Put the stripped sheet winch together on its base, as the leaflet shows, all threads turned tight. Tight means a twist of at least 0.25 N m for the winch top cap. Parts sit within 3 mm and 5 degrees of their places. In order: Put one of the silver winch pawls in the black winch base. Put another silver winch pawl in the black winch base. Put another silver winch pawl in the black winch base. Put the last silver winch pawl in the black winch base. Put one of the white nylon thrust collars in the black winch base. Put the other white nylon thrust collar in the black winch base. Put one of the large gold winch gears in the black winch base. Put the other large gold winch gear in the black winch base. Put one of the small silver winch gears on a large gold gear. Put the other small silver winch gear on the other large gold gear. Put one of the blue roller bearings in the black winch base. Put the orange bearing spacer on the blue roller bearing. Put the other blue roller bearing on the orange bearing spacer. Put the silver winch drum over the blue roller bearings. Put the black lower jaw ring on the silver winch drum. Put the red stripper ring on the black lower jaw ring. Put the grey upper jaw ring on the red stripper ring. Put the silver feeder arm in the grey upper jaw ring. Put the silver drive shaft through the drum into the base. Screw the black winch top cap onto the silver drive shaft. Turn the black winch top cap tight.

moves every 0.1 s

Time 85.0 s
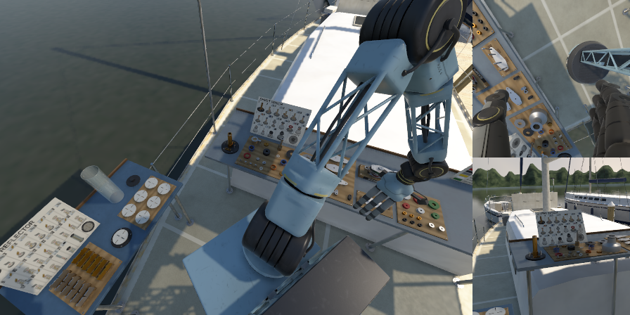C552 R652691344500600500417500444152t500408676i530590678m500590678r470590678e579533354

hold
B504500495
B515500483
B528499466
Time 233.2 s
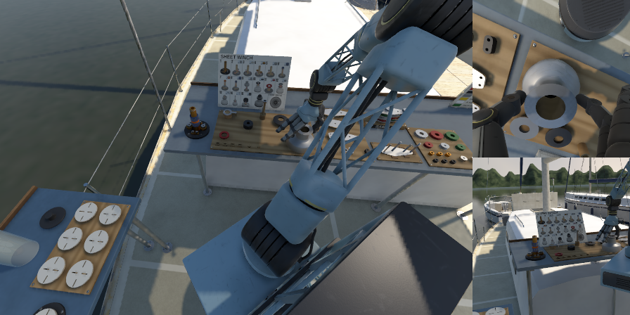C552 R585670425500600500403500476092t500441676i530623658m500556678r470625657e575523340

Rt500503500i500502498m500496500
Rt500504500m500495500
Rt500504500m500495500
Rt500504500i500502498m500495500
Rt500505500m500495500
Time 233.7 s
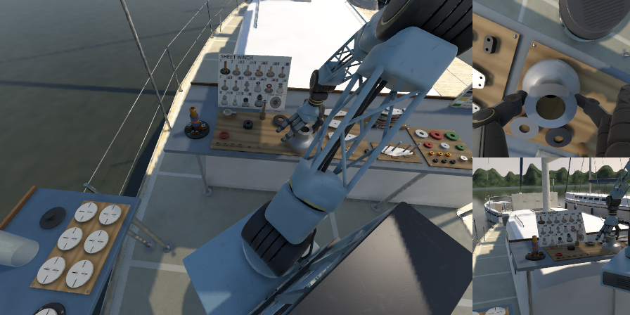C552 R585670425500600500403500476083t500445676i530622659m500551678r470625657e575523340

Rm500495499
Rt500505500m500495497
Rt500505499m500495495
Rt500505497m500495493
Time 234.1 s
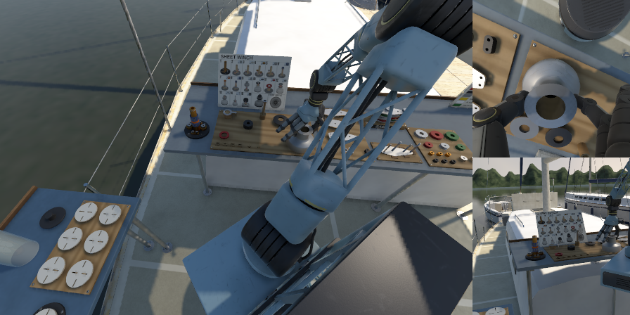C552 R585670425500600500403500476070t500450676i530622660m500544675r470625657e575523340

Rt500505495m500496493
Rt500502497m500496492
Rt500499501m500496492
Rt500501500m500500501
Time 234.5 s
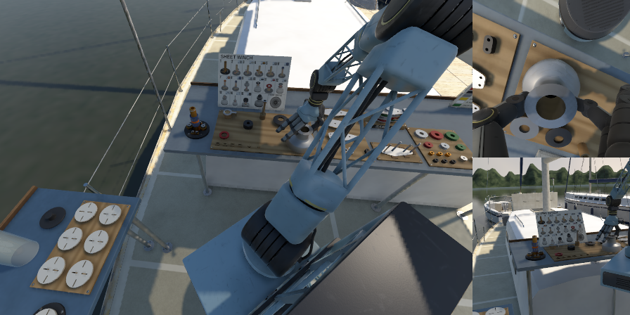C552 R585670425500600500403500476062t500453672i530622660m500539665r470625657e575523340

Rt500510498i500501499m500491501r500498502
Rt500518495i500497502m500480497r500494505
Rt500521494i500494505m500473491r500492507
R500499500t500518495i500493506r500492506
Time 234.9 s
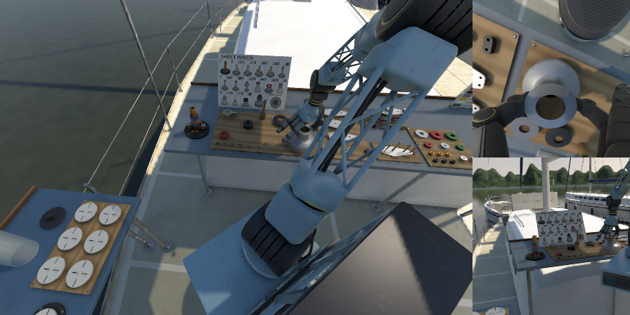C552 R585670425500600500403500476055t500459671i530616665m500537667r470620661e575523340

Rt500518493i500495504m500474489r500492506
R500497500i500495503r500492506
R500495500i500496503m500474489r500492505
R499489500r500492505
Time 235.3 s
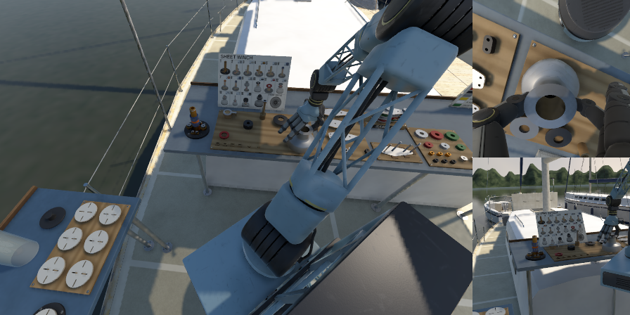C552 R585670425500600500403500476054t500459670i530608670m500536667r470611668e575523340

R498480500
R492473501i500501499r500494503
R481466503
R466464506r500495503
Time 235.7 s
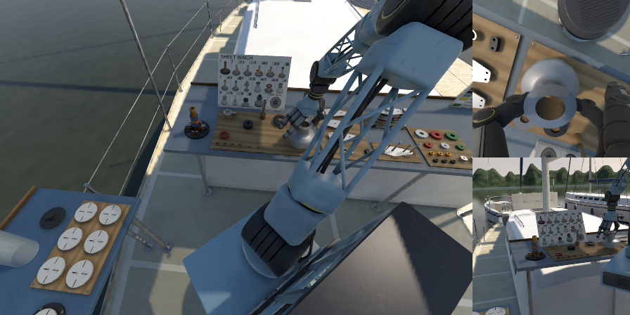C552 R582662425500600500403500476054t500459670i530607671m500536666r470603673e570518335

R453466509r500495502
R445470510
R442474511e478493500
R439477511i500504497m500475489r500498501
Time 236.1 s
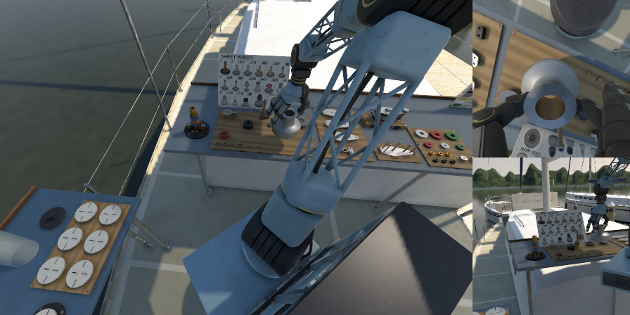C552 R562649429500600500403501476054t500459670i530604673m500536666r470597675e559514334

R439479511
R438480512
R439482512
R439484512
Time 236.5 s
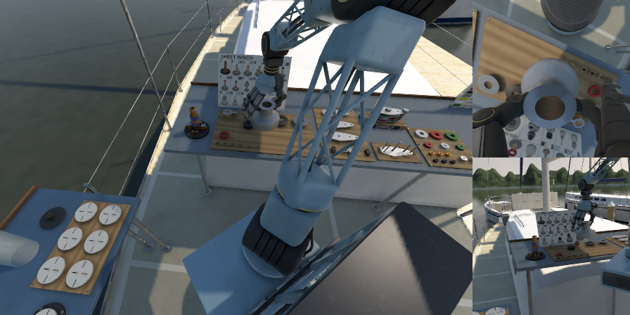C552 R532640435501600500403501476054t500458670i530602674m500535666r470595676e550512337

R438485512
R437485512
R437486512
R437487512
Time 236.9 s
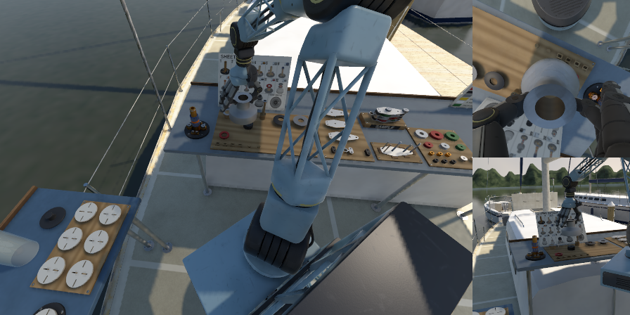C552 R505635440501600500403501476054t500458670i530602674m500535666r470595676e542514343

R437488512e484510522
R437489512
R438490512
R438491511
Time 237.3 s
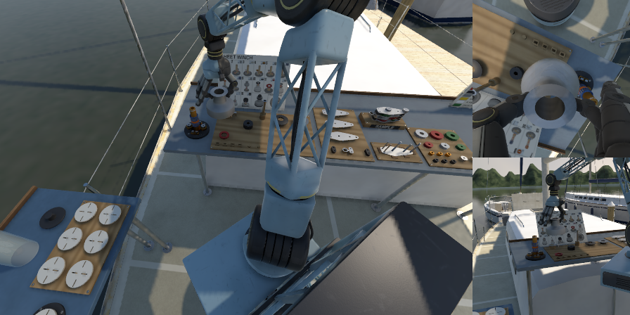C552 R480631445501600500403501476054t500458670i530602674m500535666r470595676e533519354

R440493511
R446494510
R452496509
R462499507501500501500
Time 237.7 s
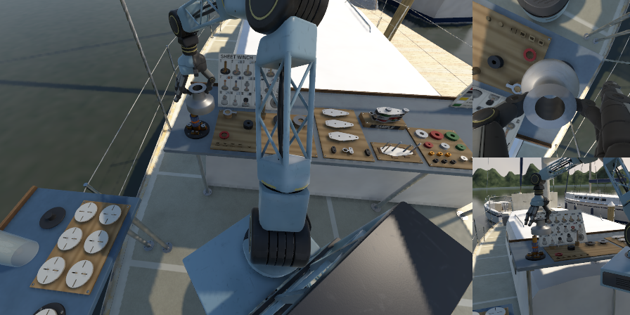C552 R453629450501600500403501475054t500458670i530602674m500535666r470595676e522526364

R472502505
R483502503
R493500501
hold
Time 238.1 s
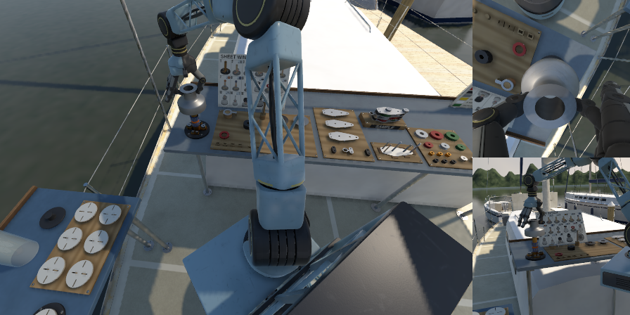C552 R445631452500600500403500476054t500458670i530602674m500535666r470595676e517529368

hold
hold
hold
hold
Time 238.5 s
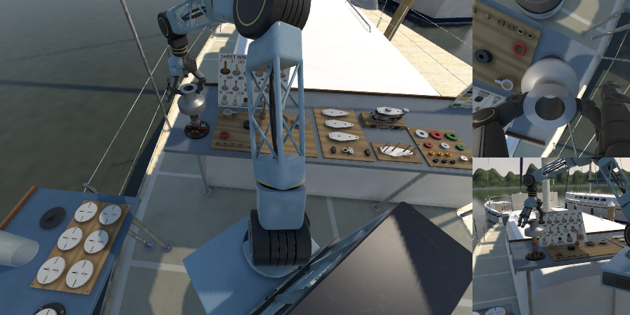C552 R445631452500600500403500476054t500458670i530602674m500535666r470595676e517529367

hold
R500496499
hold
hold
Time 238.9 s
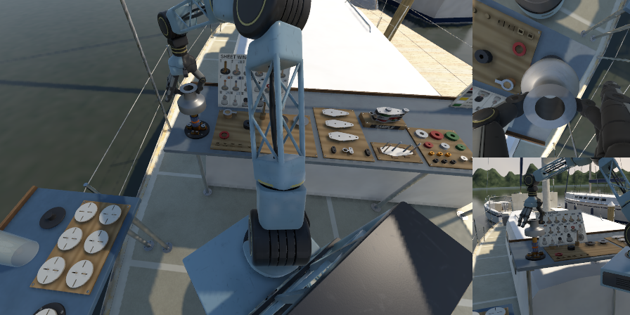C552 R445631452500600500403500475054t500458670i530602674m500535666r470595676e517529367

Rt500517495m500475488
R500500500
R499514499
R498528499
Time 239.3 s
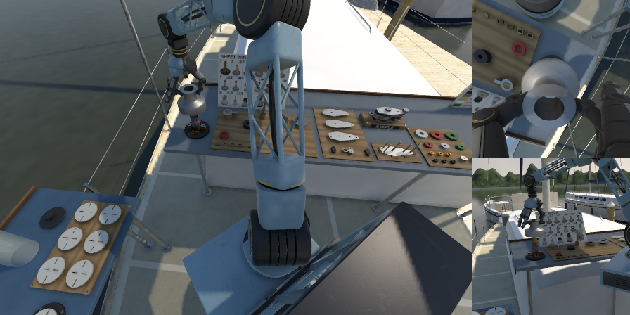C552 R445634452500600500403500476053t500458671i530602674m500534665r470595676e517530368

R499530500
R500525499
R501519499
R500516499e502507508
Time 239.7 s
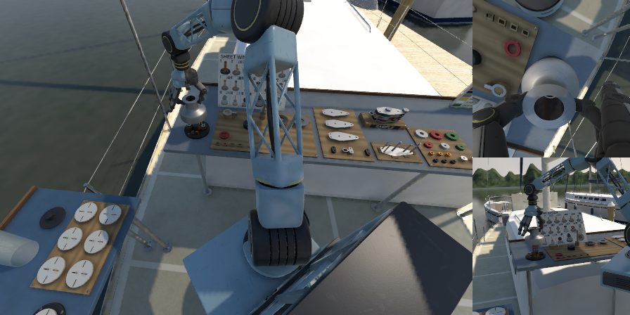C552 R444645452500600500403500475054t500457671i530602674m500534665r470595676e516533372

R500516500e502508508
R501517500e500507507
R500515499e498505506
R500513499e498505505
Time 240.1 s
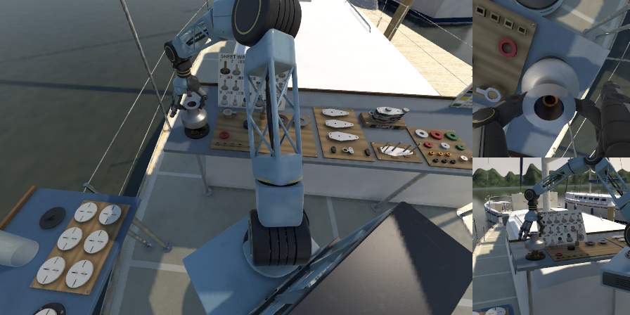C552 R444654452500600500403500476054t500457671i530602674m500534665r470595676e516536375

R501513500e498505505
R501515500e498505505
R500521499
R500527499
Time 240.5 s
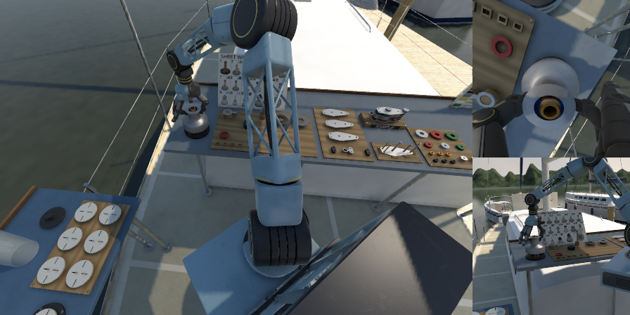C552 R444663452500600500403500476053t500457671i530602674m500534665r470595676e515539378

R500521500
R500509500
R500500499
hold
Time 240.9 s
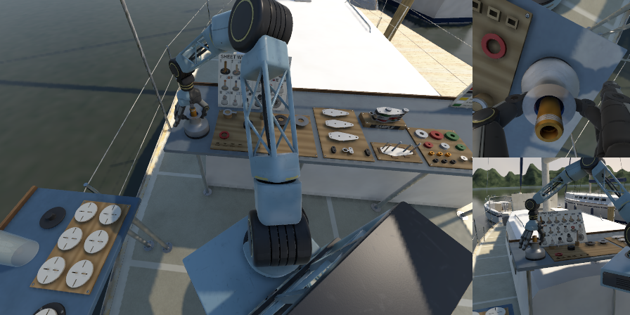C552 R444669452500600500403501476053t500457670i530602674m500534665r470595676e514542380

hold
hold
R501500500t500510498i500503498m500487496
R501499500t500501500i500501500m500499500
Rt500499501m500500501
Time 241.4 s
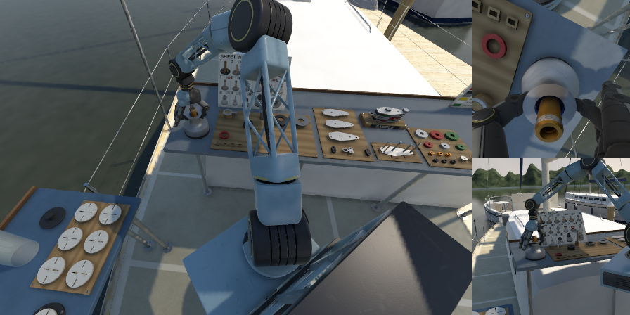C552 R444669452501600501403501476056t500457671i530601675m500536666r470595676e514541380

R500498500t500501501i500501499m500500502
Rt500500501m500499502
R500498499t500500502m500500503r500502499
Rt500497506i500506497m500502508r500507497
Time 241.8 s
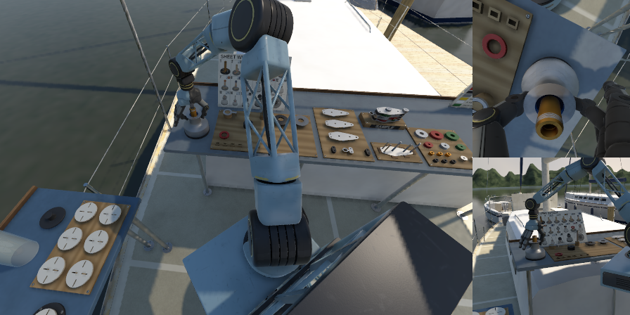C552 R444669452500600501403500476060t500455673i530602674m500538669r470596676e514541380

R500499500t500493506i500514491m500511512r500517491
R500499500t500489504i500517488m500514509r500517490
R500498500t500487501i500513490m500513503r500515490
Rt500490498i500510492m500510499r500512491
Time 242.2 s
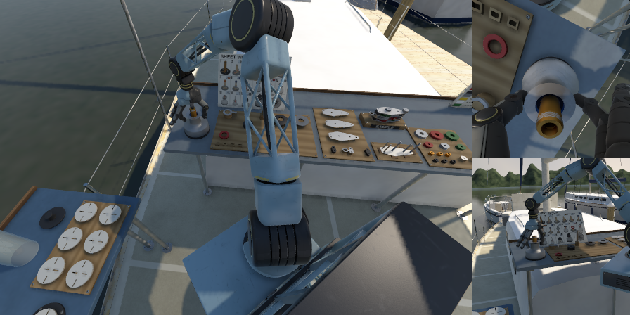C552 R444668452500600500403500476084t500444678i530616664m500551680r470614666e514541380

R500497500t500495498i500508493r500510492
R500489500i500505496m500504499r500507494
R500479500i500505496
R501468500
